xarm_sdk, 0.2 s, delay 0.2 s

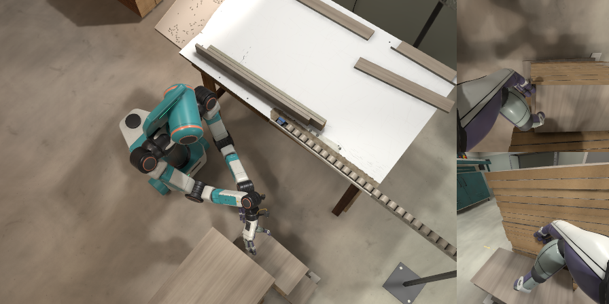R 755 -110 534, 65 2 -76, 4 -100 0, 93, tips 15 -10 122, 21 103 119, 4 105 123, -13 105 119, -28 102 98. L 626 -48 374, 59 -70 -41, 27 -31 91, 46, tips 15 -17 122, 21 -78 123, 4 -78 123, -12 -79 120, -28 -80 107. Camera 941 -359 2439, -29 24 -92, 75 65 -7
right.set_servo_cartesian([754.8, -110.4, 533.7, 180.0, -40.9, 2.1])
right.set_gripper_position(850)
right.move_thumb(14.9, -9.8, 122.0)
right.move_index(21.3, 103.4, 119.0)
right.move_middle(4.0, 105.1, 122.9)
right.move_ring(-12.5, 105.4, 119.4)
right.move_little(-28.4, 101.5, 98.4)
left.set_servo_cartesian([625.6, -48.0, 374.3, 114.4, 0.3, 40.1])
left.set_gripper_position(419)
left.move_thumb(15.1, -17.4, 121.8)
left.move_index(20.8, -78.4, 123.2)
left.move_middle(4.1, -78.3, 123.0)
left.move_ring(-12.4, -79.0, 119.7)
left.move_little(-27.8, -80.5, 106.7)

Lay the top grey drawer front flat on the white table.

right.set_servo_cartesian([754.8, -110.5, 533.3, 180.0, -40.9, 2.1])
right.move_thumb(14.8, -9.7, 122.0)
right.move_index(21.3, 103.4, 119.1)
right.move_ring(-12.6, 105.3, 119.5)
left.set_servo_cartesian([645.6, -27.1, 374.2, 114.3, 0.2, 40.1])
left.set_gripper_position(417)
left.move_thumb(15.2, -17.4, 121.8)
left.move_index(21.1, -78.2, 123.2)
left.move_middle(4.1, -78.5, 123.0)
left.move_ring(-12.4, -78.9, 119.7)
left.move_little(-27.7, -80.6, 107.2)
